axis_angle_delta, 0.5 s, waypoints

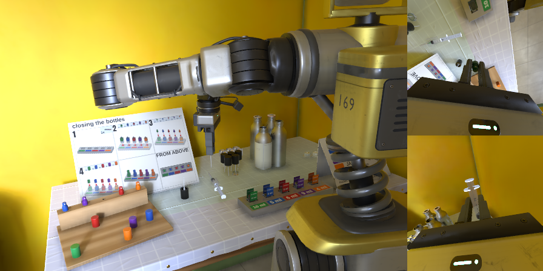R 539 -291 1045, 100 0 -2, 0 -100 0, 15. L 338 264 957, 0 0 -100, -95 32 0, 15. Base. Camera -532 367 1293, 94 -9 -31, -11 -99 -4

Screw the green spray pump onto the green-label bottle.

right position: 0.0 0.0 0.0; gripper: 0.0
left position: -0.5 -10.9 -3.9; rotation: 0.00 -0.02 1.00 15.0; gripper: 0.9
base: 0.0 0.0 0.0
